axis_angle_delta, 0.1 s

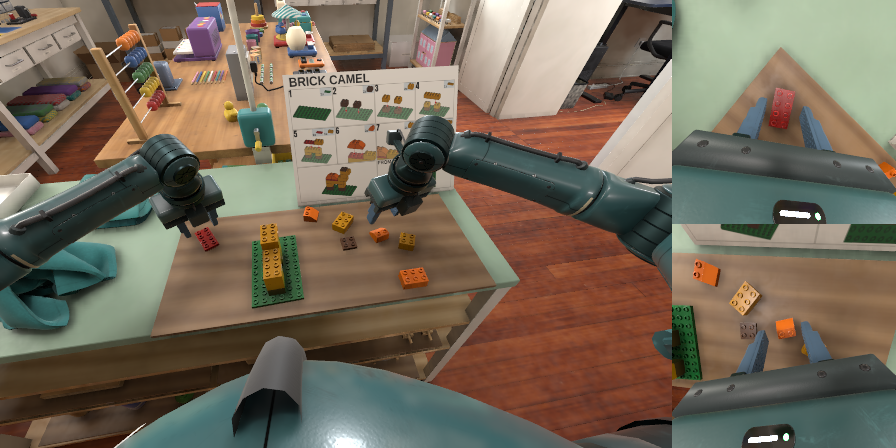R 504 -182 803, 33 9 -94, 27 -96 0, 47. L 563 202 774, 29 16 -94, 48 -88 0, 47. Base. Camera 109 -14 1207, 68 -12 -72, -17 -99 0

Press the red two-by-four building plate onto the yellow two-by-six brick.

right position: -0.1 0.1 -2.2
left position: 0.0 0.0 0.0
base: 0.0 0.0 0.0
